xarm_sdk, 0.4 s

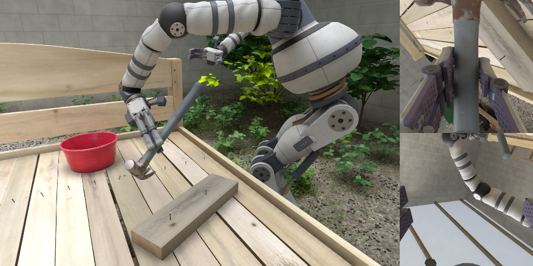R 393 -94 393, 9 99 -7, -97 7 -24, 120. L 357 443 194, -64 52 -57, 6 -70 -71, 26. Camera 14 1058 470, 31 -89 -33, -95 -32 -1
right.set_servo_cartesian([392.5, -94.0, 392.7, -107.1, 75.5, -21.9])
right.set_gripper_position(850)
left.set_servo_cartesian([357.1, 442.7, 194.2, -128.4, 24.4, 32.7])
left.set_gripper_position(183)

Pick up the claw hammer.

right.set_servo_cartesian([392.4, -94.2, 392.7, -106.9, 75.5, -21.7])
left.set_servo_cartesian([314.7, 531.2, 205.5, -112.0, 29.3, 43.8])
left.set_gripper_position(2)
